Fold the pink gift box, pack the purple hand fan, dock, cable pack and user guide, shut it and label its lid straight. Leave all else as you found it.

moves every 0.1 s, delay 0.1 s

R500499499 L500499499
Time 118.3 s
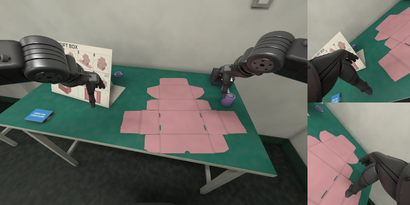C546 R564573339500600500501500600081t513490603i518589604m503590605r489590602l476588586e618532262 L450571326500600500499500400081t513510603i518411604m503410605r489410602l476412586e385521263

R500497499 L500497499
R500491499e500492501 L500491499e500492501
R500483499e500483501 L500483499e500483501
R500474499e499475501 L500475499e500475501
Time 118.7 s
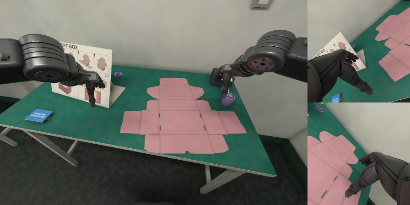C546 R564573339500600500501500600081t513490603i518589604m503590605r489590602l476588586e618532262 L450571326500600500499500400081t513510603i518411604m503410605r489410602l476412586e385520263

R500469499e499472501 L499469498e501472500
R500467499e499471501 L499467499e501472499
R499470499e499473501 L500470499e501473500
R499474499e499475501 L500474499e501475501
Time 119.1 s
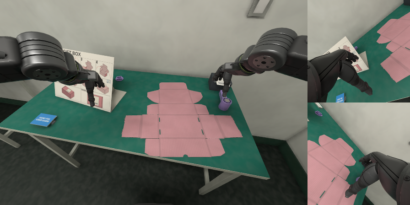C546 R564571339500600500501500600081t513490603i518589604m503590605r489590602l476588586e618532262 L450569326500600500499500400081t513510603i518411604m503410605r489410602l476412586e385520263

R500475499e500476501 L500476499e500476501
R500475499e500475500 L500475499e500475501
R500475498e500475500 L500475499e500475501
R500478498e500476501 L500478498e500476501
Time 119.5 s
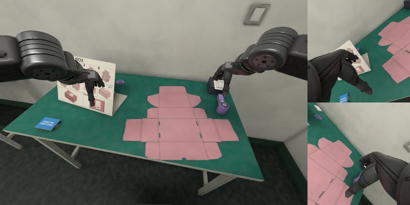C546 R564571339500600500501500600081t513490603i518589604m503590605r489590602l476588586e618532262 L450570326500600500499500400081t513510603i518411604m503410605r489410602l476412586e385520263

R500484499e500480501 L500485498e500480502
R500492499
hold
hold
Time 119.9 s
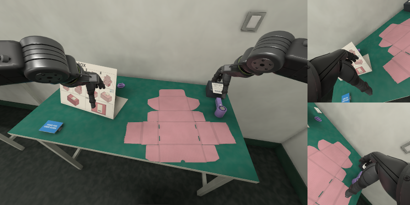C546 R564573339500600500501500600081t513490603i518589604m503590605r489590602l476588586e618532262 L450572326500600500499500400081t513510603i518411604m503410605r489410602l476412586e385521263

hold
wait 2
B501493500
B502481500
B504467501
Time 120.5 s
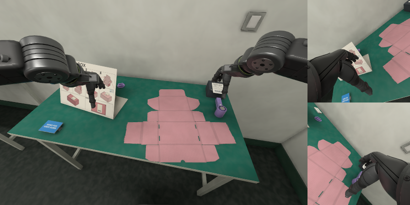C546 R564573339501600500501500600081t513490603i518589604m503590605r489590602l476588586e621532262 L451572326501600500499500400081t513510603i518411604m503410605r489410602l476412586e388521263

L507498500 B505455501
B506447500
B506443500
B507443501
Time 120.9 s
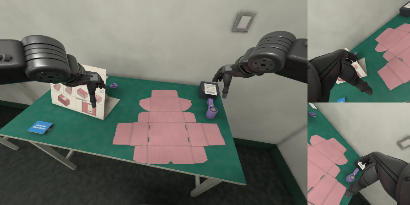C546 R564573339500600500501500600081t513490603i518589604m503590605r489590602l476588586e621532262 L451571326500600500499500400081t513510603i518411604m503410605r489410602l476412586e388520264

B506448501
B505458500
B503470500
B502484500
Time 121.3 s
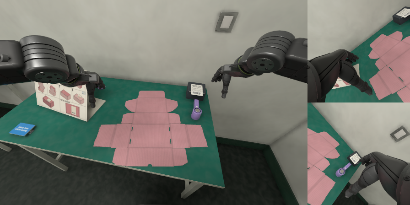C546 R563573339500600500501500600081t513490603i518589604m503590605r489590602l476588586e618532262 L450571326499600500499500400081t513510603i518411604m503410605r489410602l476412586e384521263

hold
hold
hold
hold
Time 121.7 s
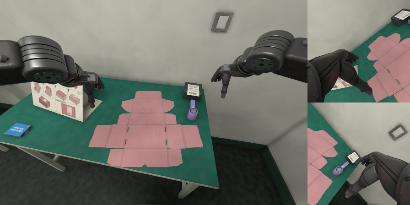C546 R563573339500600500501500600081t513490603i518589604m503590605r489590602l476588586e619532262 L450571326500600500499500400081t513510603i518411604m503410605r489410602l476412586e385521263

hold
hold
hold
hold
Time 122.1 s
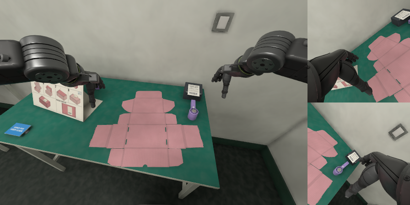C546 R564573339500600500501500600081t513490603i518589604m503590605r489590602l476588586e618532262 L450571326500600500499500400081t513510603i518411604m503410605r489410602l476412586e384520263

hold
Li499500500m500507500r500502500
Li497500500m500525495r500521501l501508504
Li496500500m501545478r501546487l503534504
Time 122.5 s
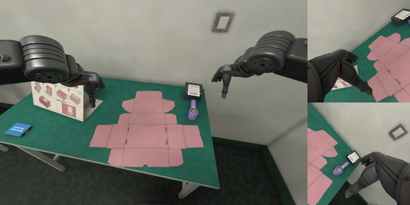C546 R564573339500600500501500600081t513490603i518589604m503590605r489590602l476588586e618532262 L450571326500600500499500400081t513510603i517411604m503414605r489411602l476412586e385520263

Li496500500m502545461r502551465l506553487
Lm501528463r502535454l505545465
Lm500509481r501513466l503524462
Lm501502492r501502488l500503477
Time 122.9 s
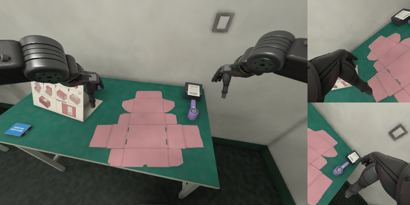C546 R564573339500600500501500600081t513490603i518589604m503590605r489590602l476588586e618532262 L450571326500600500499500400060t513510603i513412604m505463567r491466565l482467567e385520263

Lm500500497r500500498l500499491
Lr500500498
Ri499500500m500493500r500498500 Ll501500497
Ri497500500m500474495r500479500l501492504
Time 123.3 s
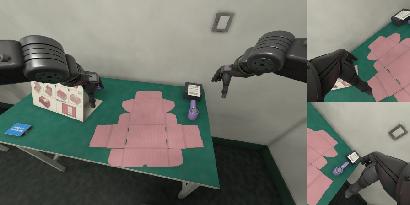C546 R564573339500600500501500600081t513490603i518589604m503590605r489590602l476588586e618532262 L450571326500600500499500400060t513511603i513412604m505463563r492466557l482467551e385520263

Ri496500500m501455478r501453487l503466504 Lr500500499l500500499
Ri496500500m502456461r502449465l506447487
Rm501473463r502465454l505455465
Rr501489468l503477462
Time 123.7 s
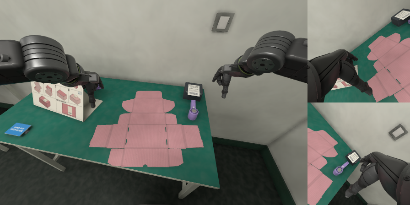C546 R564573339500600500501500600063t513490603i514588604m504541577r491539581l481544585e618532262 L450571326500600500499500400060t513511603i513412604m505463563r492466556l482467550e385520263

Rr501499485l500496475
Rr500500496l500500493
R498505500501497500500t500503501i500497501r500499497l500500496 L500505501501503500500t500497501i500503501
R488524505503488500500t500508501i500492499m500500499 L500525511503515500500t500492501i500508498e492524506
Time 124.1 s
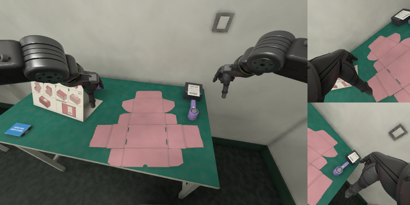C546 R564573339500600500501500600060t513489603i513588604m505537563r492534557l482532552e618532262 L450571326500600500499500400060t513511603i513412604m505463563r492466556l482467550e385521263

R478545511506477501500t500511497i500488493r500500499 L499546521506528499500t500489497i500512493
R470559515507470501500t500511493i500488489 L498561529507536498500t500489493i500512489e485550507
R468564516508467502500t500511487i500491487 L496566532508539497500t500489487i500508489
R468564516509466504500t500507491i500497494 L496567532508540496500t500493491i500503494e496542512
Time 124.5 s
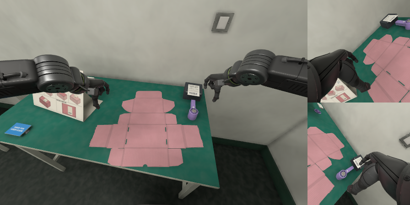C546 R556588343499600506474494596040t513502600i513573597m505537562r492534555l482532550e617539267 L450587334502600505466505406040t513498600i513427597m505463563r492466556l482467550e381535266

R470563515508466505500t500505493i500498496 L497565531508540495500t500495493i500502496e503537518
R472559513507469505500t499503500i500497500 L497561530508537494500t499497500i500503499m500500499r500500499e506543520
R474556513507471505500t500508500i501491498m500500498r500500498l501501498 L496557530507534494500t500491499i501510497m500500497r500500498l500500498
R475553514506473505500t500500499i500501500m500499500r500500501l501500500e481537526 L496555529506532493500t500500499i500500499m500501500r500499500l501500500e516567522
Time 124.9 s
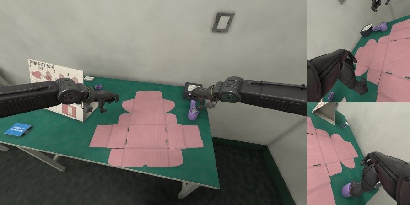C546 R545610349491599512439485578031t513509593i513569592m505537562r492534555l482532550e612547276 L450610345511599509427514433032t513491593i513431592m505463562r492466555l482467550e383549273

R476553515506473506500t500499498i500503500r500500501e481560520 L497554527505532492500t500501498i500497500m500500501r500500501
R477555514505475506500i499505500m500500501r500500501l500500501 L498557525505530492500r500500501l500500501
R479561511504482505500 L500561523504521494500
R482558509503491504500 L501559518503511496500
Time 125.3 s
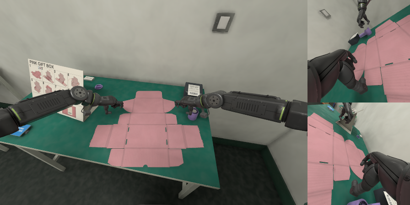C546 R537629354481597513419477554031t513509591i513570592m505536562r492534556l482533550e605568283 L449629355522597507409523465031t513491591i513430592m505463563r492466556l482467550e394572282

R488540504 L501540510
R494519500 L500519503
R498504498
hold
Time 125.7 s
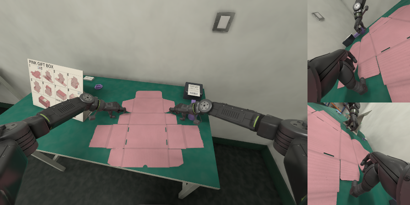C546 R533642356478597513417474550032t513509591i513570591m505537562r492534556l482533550e600577283 L449643359525596507408527471032t513491591i513430592m505463563r492466556l482467550e400579284

hold
hold
hold
L501498499
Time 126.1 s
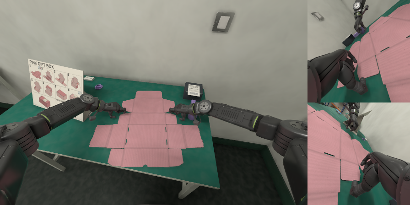C546 R533642356478597513417474550032t513509591i513570591m505537562r492534556l482533550e600577283 L449643359525597508408526471032t513491591i513430592m505463563r492466556l482467550e400579285

hold
R500499499
L500499499
hold
hold
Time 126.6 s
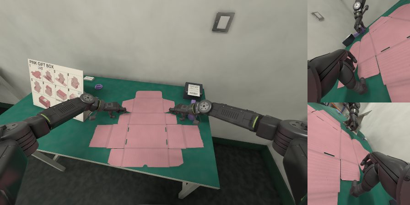C546 R533642356478597514417474550032t513509591i513570591m505537562r492534556l482533550e600577284 L450642359525597508408526471032t513491591i513430592m505463563r492466556l482467550e400579285

R500508499 L501508499
R501516500 L501516500
R501519500 L501519500
R500516500 L501515500
R496509499 L505508499e508502505
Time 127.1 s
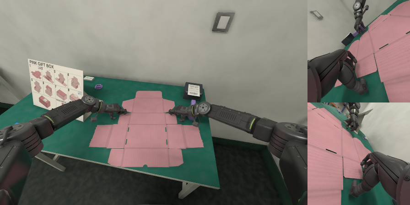C546 R533647357478597513417474550032t513509591i513570591m505537562r492534556l482533550e598581283 L450648360525596508408526471032t513491591i513430592m505463563r492466556l482467550e403583286

R492503498 L509503499
R488502499 L512503499
R488501500500499501500 L512502500500500499500
R491498499503499506500 L509498499502500493500
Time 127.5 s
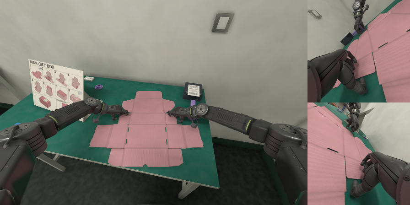C546 R530649357478597513417474550031t511509591i513570591m505537562r492534556l482533550e596582285 L452649361524597508408526471032t512491591i513430592m505463563r492466556l482467550e404582288

R495493498507500512500t502500500 L505493498504501487500
R497487498510500517500 L503488498506501481500t502499500e501521488
R499483498511500519500t504502499 L503483498506500480500e501522487
R497479497508500514500t504503499 L504480497505500485500t503496499e499516489
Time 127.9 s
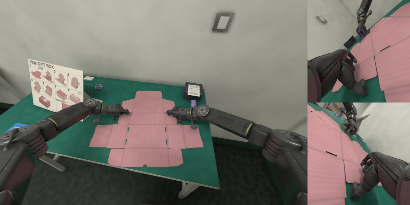C546 R529646357466592521421460546035t510506592i513570591m505537562r492534556l482533550e598590278 L454646360538592512413540473035t511494592i513430592m505463563r492466556l482467550e403587283

R494478497t505504498 L507478497503500491500e498508493
R490479498t505505499 L511479498t504495499e498503495
R487481499t506505499 L514481498t504495499
R482484499e499489509 L518483499t505495499
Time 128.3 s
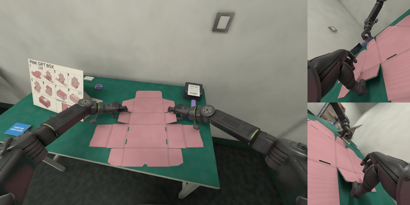C546 R528638357458587525425451544032t511509591i513570591m505537562r492534556l482533550e600589277 L455638360547587515417549475033t511493591i513430592m505463563r492466556l482467550e401588281

R478487499e496490511 L522487499
R473492499t505501499e492493512 L527492499
R470497499t505499500e488497513 L530498499t505500500
R466504499t505497500e484500514 L534504499
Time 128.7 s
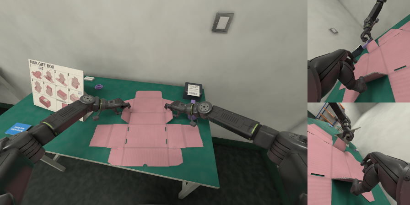C546 R521633358458587525425451544027t513514590i513570591m505537562r492534556l482533550e599585282 L462632361547587515417550475027t512486590i513430592m505463563r492466556l482467550e401587283

R466509499t504494501 L536510499t504505501
R475510499t503490502 L537515499t504509502
Rt500495501 L535510499t500505501
R497497497t498496500 L531512496t499504501
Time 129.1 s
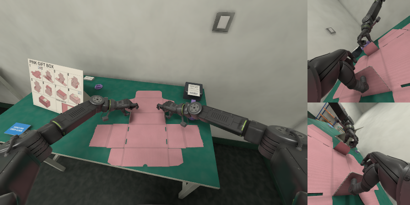C546 R511635357457587525425451544031t517509591i513570591m505537562r492534556l482533550e595584284 L474635360548587514417550474031t517490591i513430592m505463563r492466556l482467550e407590283

R498498497 L526517496t498503500
R488503499t498499500 L519519498t498501500
R477509500t498500500 L512518500
R472515500t498501500 L506512500t498499500
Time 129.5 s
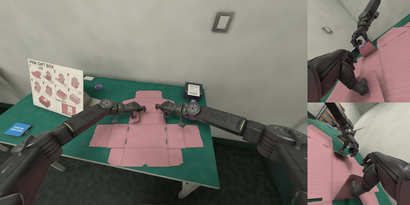C546 R508635357457587525425450544034t514506591i513570591m505537562r492534556l482533550e592585286 L482641360548586515417550475034t514493591i513430592m505463563r492466556l482467550e412594285

R474519499t498502500 L501504499
R481520498 L491488499
R488518499t500502500 L481475499t499499500
R494512499 L470471499e476482496
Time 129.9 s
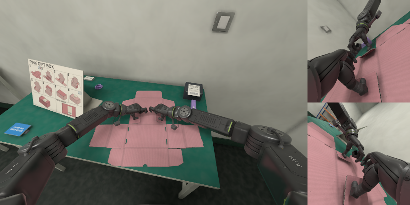C546 R500642357457587525425450544032t512508591i513570591m505537562r492534556l482533550e585591287 L482641359548586515417550474033t513492591i513430592m505463563r492466556l482467550e410593284

R499503499 L464478499
R509487499 L463489499
R519474499 L467498499
R530471499e527478496 L479502499
